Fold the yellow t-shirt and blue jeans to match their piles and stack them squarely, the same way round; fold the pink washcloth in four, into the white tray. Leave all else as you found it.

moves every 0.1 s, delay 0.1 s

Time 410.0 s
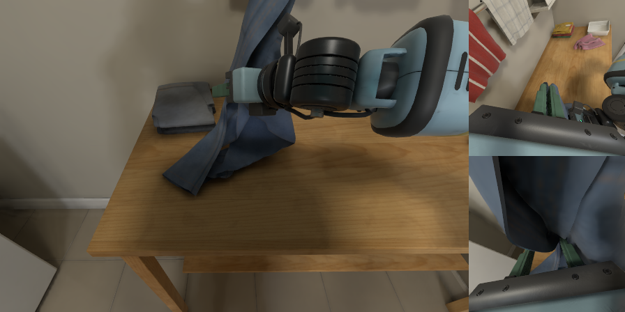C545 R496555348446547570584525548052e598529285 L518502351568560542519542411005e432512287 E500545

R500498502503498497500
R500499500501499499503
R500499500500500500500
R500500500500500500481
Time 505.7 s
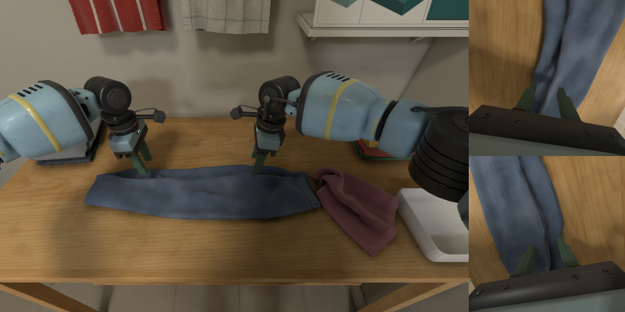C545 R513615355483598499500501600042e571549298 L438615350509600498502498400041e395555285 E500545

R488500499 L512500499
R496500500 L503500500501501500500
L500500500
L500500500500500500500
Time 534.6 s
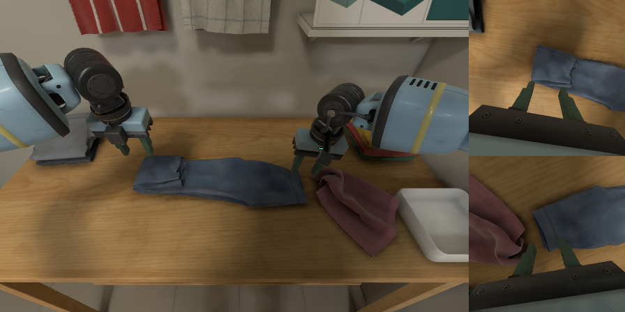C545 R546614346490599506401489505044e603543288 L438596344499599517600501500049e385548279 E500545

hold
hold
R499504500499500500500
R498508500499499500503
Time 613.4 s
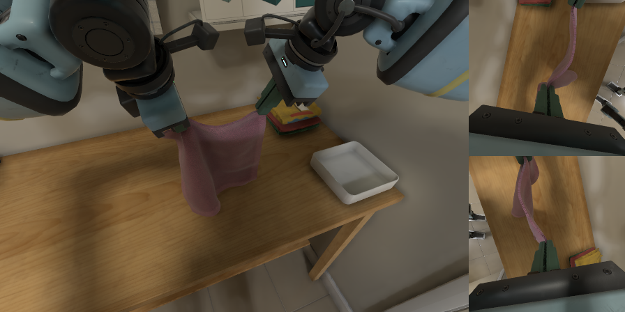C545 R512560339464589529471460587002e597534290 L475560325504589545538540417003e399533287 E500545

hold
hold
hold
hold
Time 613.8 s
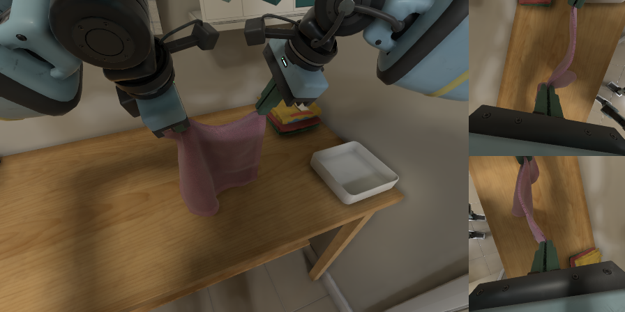C545 R512560339464589529471460587002e597534290 L475560325504589545538540417003e399533287 E500545

hold
hold
hold
hold
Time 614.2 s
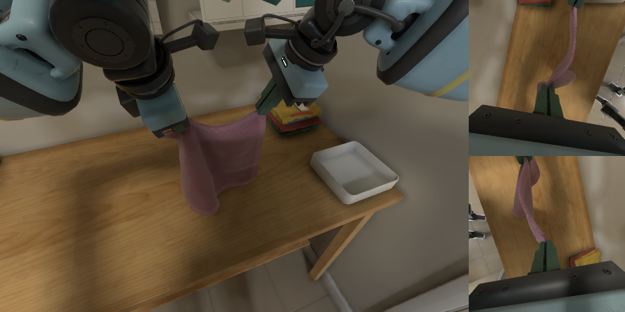C545 R512560339464589529471460587002e597534290 L475560325504589545538540417003e399533287 E500545

hold
hold
hold
hold
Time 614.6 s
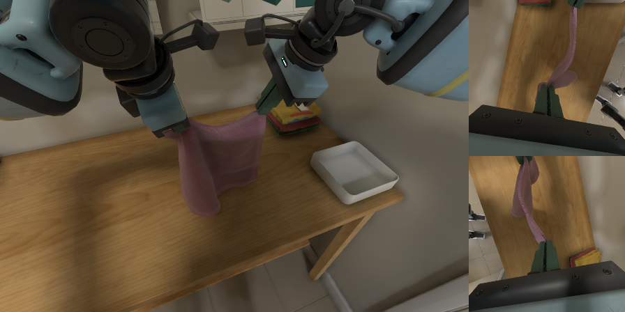C545 R512560339464589529471460587002e597534290 L475560325504589545538540417003e399533287 E500545

hold
hold
hold
hold
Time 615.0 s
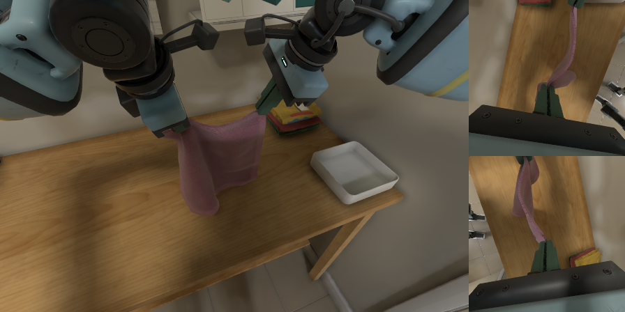C545 R512560339464589529471460587002e597534290 L475560325504589545538540417003e399533287 E500545

hold
hold
hold
hold
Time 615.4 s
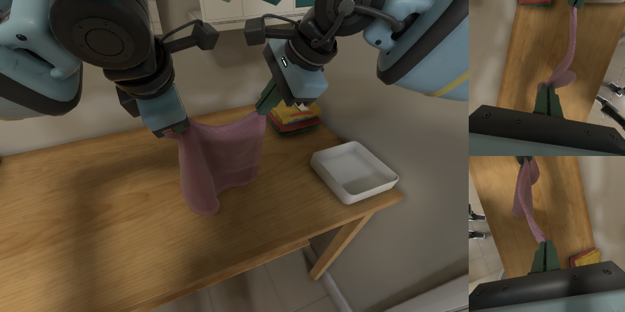C545 R512560339464589529471460587002e597534290 L475560325504589545538540417003e399533287 E500545

hold
R501500499 L500500498499500500500
R502501497499500499500 L500500495498500500500e500495499
R503501494 L501501493498500500500
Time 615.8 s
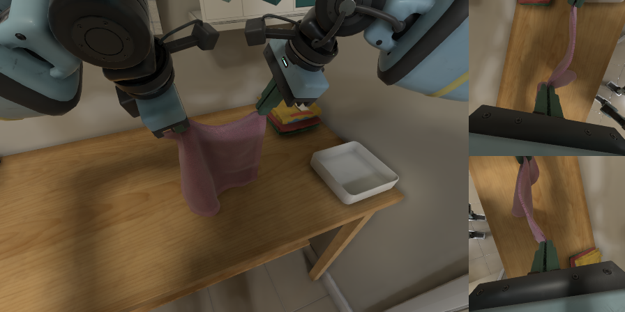C545 R512560339464589528471460587002e597534290 L475560324504590544537540416003e399533287 E500545

R503501493498500498500 L501501492498500500500
R504501493498499498500 L501502492497500500500
R504501493498499498500 L501501492497500500500
R505502493498500498500 L501502491497500500500
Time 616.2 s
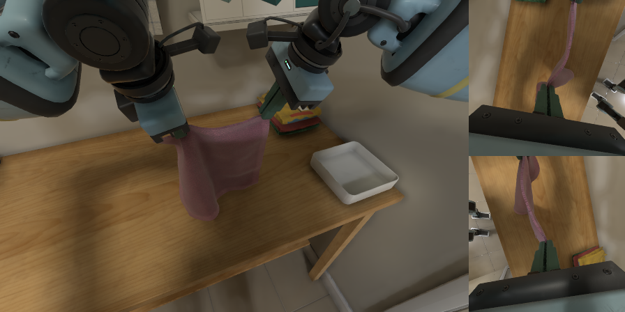C545 R514561336466590526470463588002e598534290 L475561321504591541537537415003e399532287 E500545

R505502492497500498500 L501501491497500500500
R504501492497500498500 L500501491497500499500
R503501493498500498500 L500501492497499499500
R503501495 L500502494497499500500
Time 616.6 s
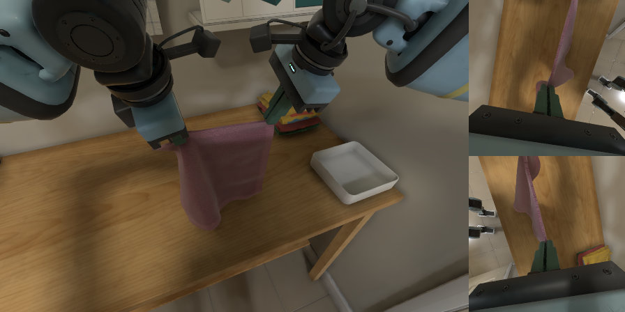C545 R516561333469592523469468589002e599533289 L475561317505593537537533413003e399532287 E500545

R503501496499499499500 L501501495498500500500e500495499
Le498493498
R501500499499500499500
L499500499499500500500
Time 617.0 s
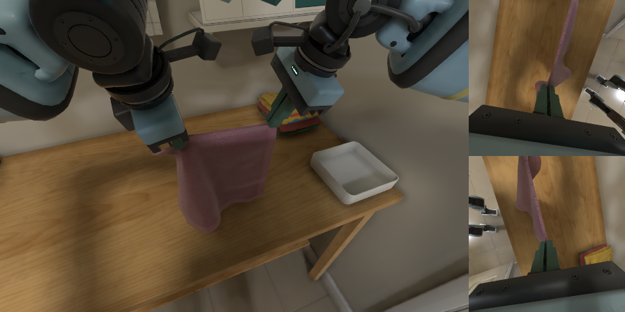C545 R517562331469593521468469590002e599533289 L476562315505593535537531413003e399531287 E500545

hold
L500500500
hold
hold
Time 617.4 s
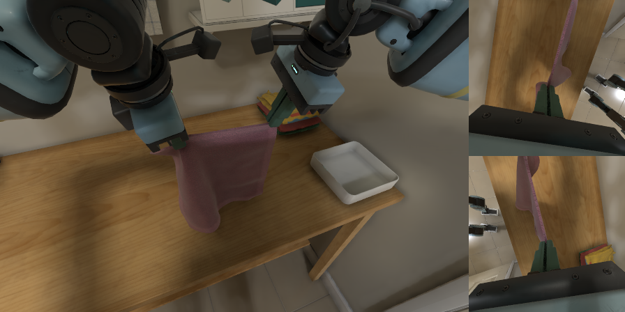C545 R517561331470593521468470590002e599533289 L476561315505594535537531412003e399530287 E500545

hold
hold
hold
hold
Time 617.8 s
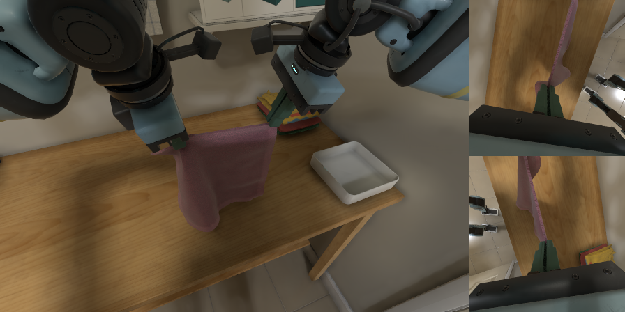C545 R517561331470593521468470590002e599533289 L476561315505594535537531412003e399531287 E500545

hold
hold
hold
hold
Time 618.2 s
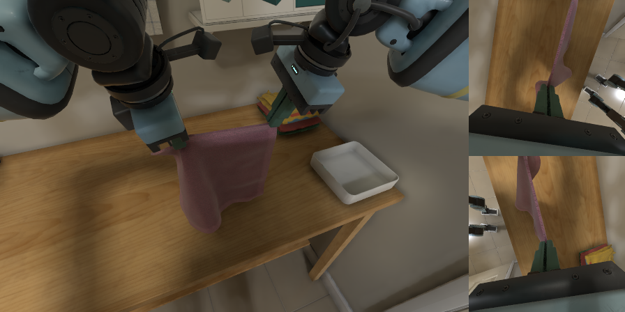C545 R517561331470593521468470590002e599533289 L476561315505594535537531412003e399531287 E500545

hold
hold
hold
hold
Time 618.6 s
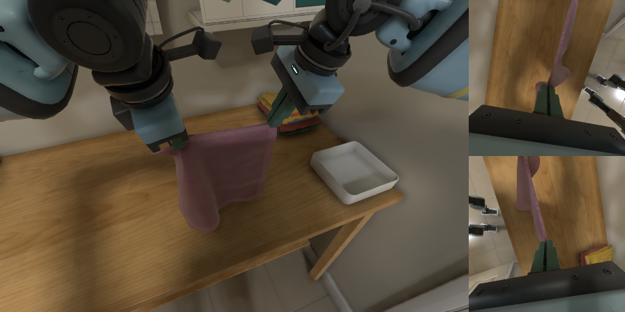C545 R517561331470593521468470590002e599533289 L476561315505594535537531412003e399531287 E500545

hold
R498500504501500500500 L498500504
R497500508 L497500508501500500500
R496500510501500501500 L496500510502500501500
R496500511 L495499511
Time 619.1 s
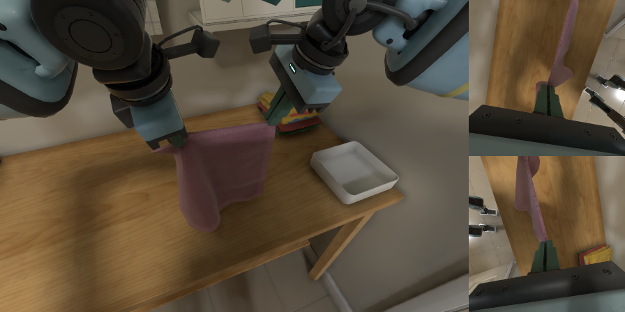C545 R516561333470593522468469590002e598533289 L475561317505593535537531413003e399531287 E500545

R496499512502500500500 L495499511501499500500
R495499512502500500500 L495499512502499500500
R495499512502500501500e495498502 L495500512502500501500
R495500513502500501500e496497501 L495499513502500501500
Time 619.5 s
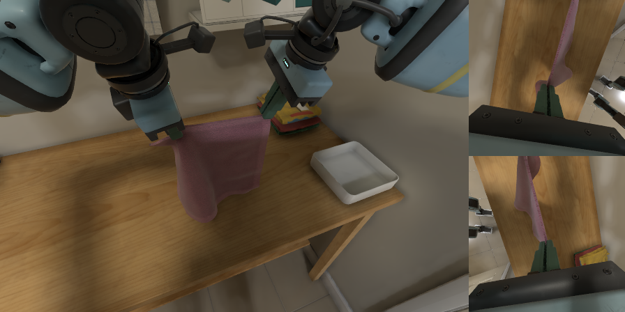C545 R514561338469592524469467589002e596533291 L473561322504593538537534414003e398531286 E500545

R495500513502500501500 L495499514502499501500
R495499514502501501500 L494499513502499500500
R495501514502500500500 L494501513502500500500
R494500514503500500500 L494500514503500501500
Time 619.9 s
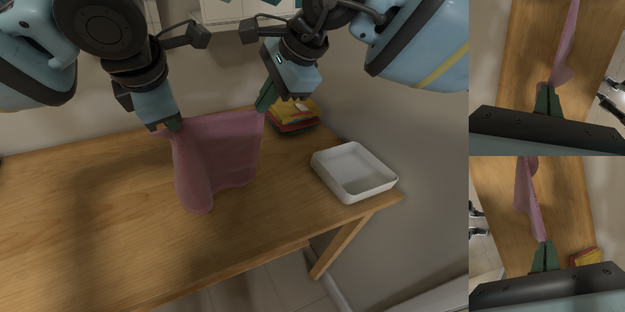C545 R512561344467591526470464588002e593533292 L471561328502592540537536415003e397532286 E500545

R495500515503501501500 L494500515503499501500
R495500515503500501500 L494499515503499501500
R494501516502500501500 L494500516502500501500
R493501517502500501500 L493501517502500501500
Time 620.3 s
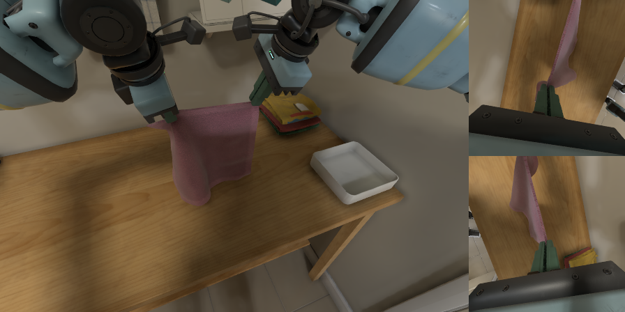C545 R509561350467589530470460587002e589533293 L468561334501590544537540416003e397532286 E500545

R492502518503500501500 L493502518502500501500
R493502519 L493503518503499501500
R494503518503501501500 L494503517
R494504515 L494504515502500500500
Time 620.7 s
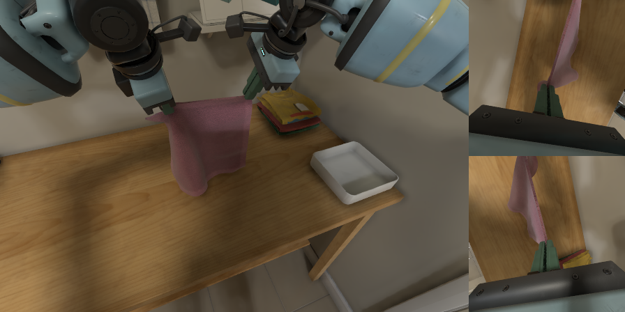C545 R506562358466588532471458586002e583534295 L465562342499589546537543418003e397533286 E500545

R496505510502500501500 L495505511503500501500
R498506506502500501500 L497506506
R500508501502500500500 L500508501e498500499
R502511496 L502511496
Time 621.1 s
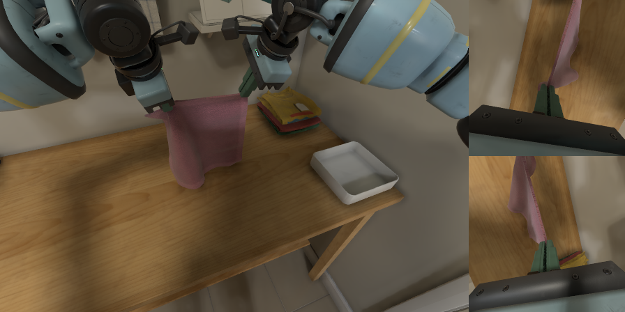C545 R504564363464587535472454585002e581535296 L463564347499587549536546419003e397535286 E500545

R503514493 L503512493501500500500
R504514491 L503514491
R504514489 L504515489
R505513488 L504514488
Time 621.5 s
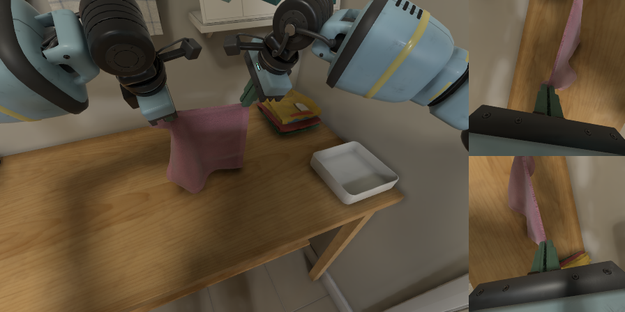C545 R505570360465586536472454584002e584538295 L464570344499587550536547419003e396536286 E500545

R506512486499500500500 L505512486499500500500
R507511484 L506511483
R508511481499500499500 L508511481499500500500
R509511479499500499500 L508510479499499499500
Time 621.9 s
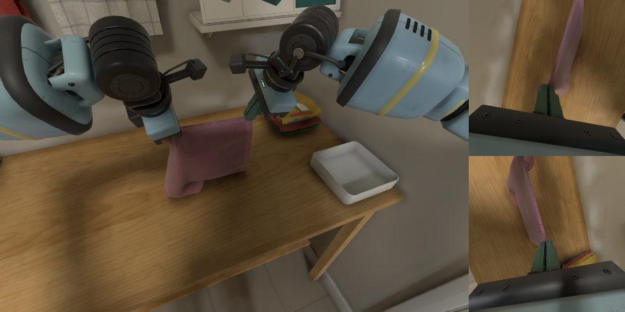C545 R508575354465587535472454584002e590541293 L467575338499587549536546419003e395539286 E500545

R509511479498500499500 L508510479498500499500
R508511479 L508511479
R508511481 L508512480499500500500
R508512482499499500500 L507512481499500500500
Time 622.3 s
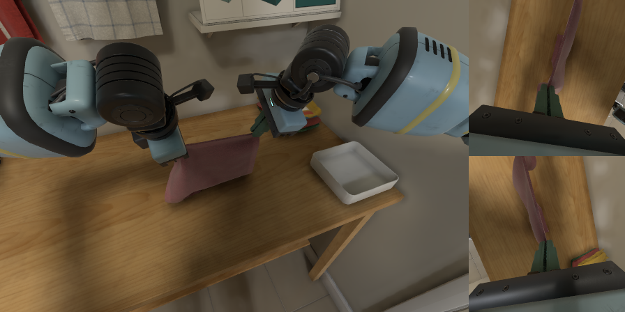C545 R511580345466588534472456585002e597544291 L470580329500588547536544418003e396542286 E500545

R507512481 L507512481e504503502
R507513481499500499500 L507513481499500500500e504503502
R508513482 L507513482e504505502
R507513482499500499500 L507513482498500499500
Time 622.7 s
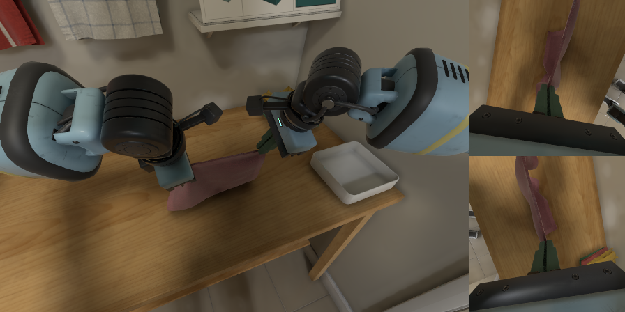C545 R515585336466588532471457586002e603546288 L474585320500589546536543417003e397544287 E500545

R507513482 L507513482
R507513483499500500500 L506513483
R507513484498500500500 L506513484499499500500
R506513485e508502494 L506513485
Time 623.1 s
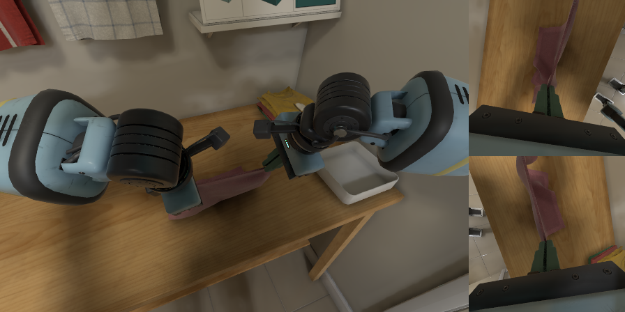C545 R518591329466589531471459586002e608549285 L477591313501589545537541417003e399547288 E500545

R506513486499499499500 L506513486499500500500
R505513487 L505513486
R505513487 L505513486499500500500
R505513488499500499500 L505513487
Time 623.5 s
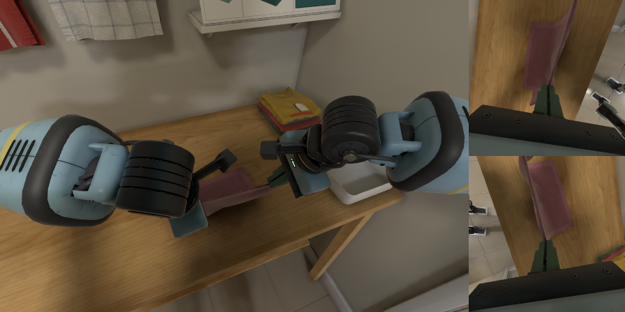C545 R520597322466590529470460587002e611551282 L479597306501590543537540416003e402551289 E500545

R505513488 L505512488499500499500
R505513488 L504512489
R505511490 L504512490499500500500
R504511490499500500500 L504512490
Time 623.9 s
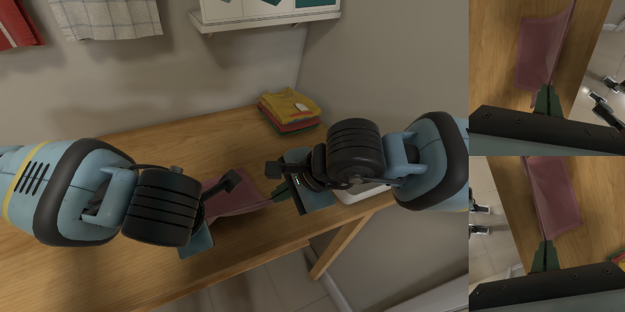C545 R522603317467590528470461587002e614554280 L481603301502591542537539416003e404555289 E500545

R504511491 L503511490
R503511491 L503510491499500500500
R503510492 L503509493
R503508493499500499500 L502509493
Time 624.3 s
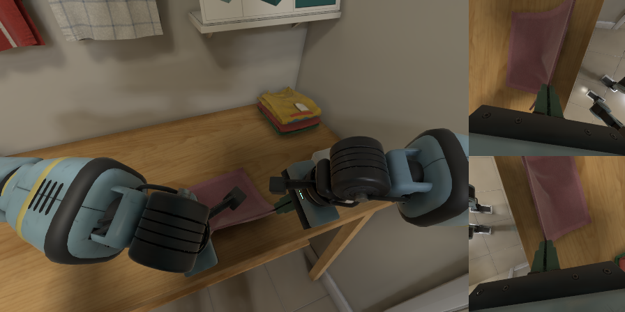C545 R524607313467590528470462588002e616556278 L483607297502591541537538415003e406559290 E500545

R502504496 L501506495
R501502499
hold
hold
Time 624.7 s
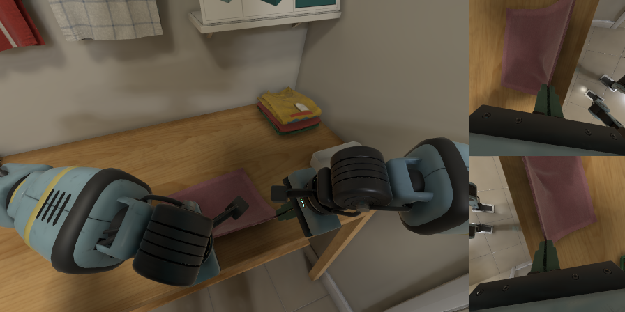C545 R525610311468591527470463588002e617557277 L484610295502591541537538415003e407560290 E500545

hold
hold
hold
L499499501
hold
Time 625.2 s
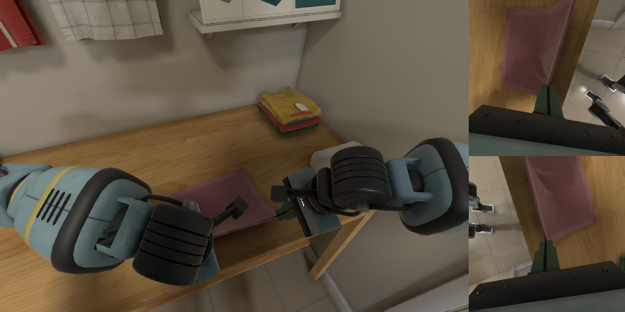C545 R525610311468591527470463588002e617557277 L484610295502591541537538415003e407560290 E500545

hold
hold
hold
R498497505 L499498503498500499500
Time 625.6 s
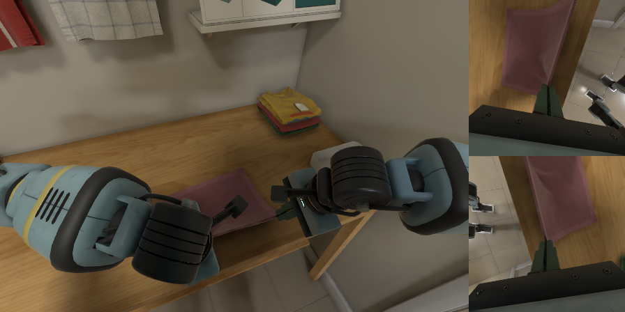C545 R525610311468591527470463588002e617557277 L484610295502591541537538415003e407560290 E500545

R496495509499499499500 L498497507497500498500e493495498
R495494511498499498500 L497496509496499498500e491493498
R495494513497499498500 L496495510496499499500
R495494514497499498500 L496495511496500499500
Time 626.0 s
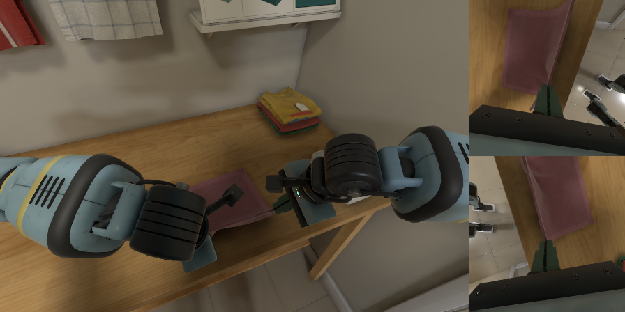C545 R523608315469592525469466588002e614556279 L483608298503593537538533414003e405558289 E500545

R494495514497499498500 L496497512495500498500
R493494516497499498500 L495497513494500498500
R493495517497499498500 L495497513494499498500
R493496518496499498500e485493511 L495498515494499497500
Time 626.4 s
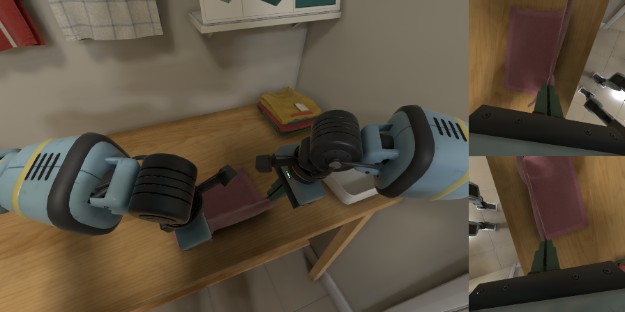C545 R520605322471594520466471589002e609554283 L481607303505595530539525411003e401557288 E500545

R493497518496498498500 L494499515494500497500
R492498519497498498500 L494499515494500498500
R492499520497499498500 L494499516494499498500
R492501520497499498500 L493501517493500497500
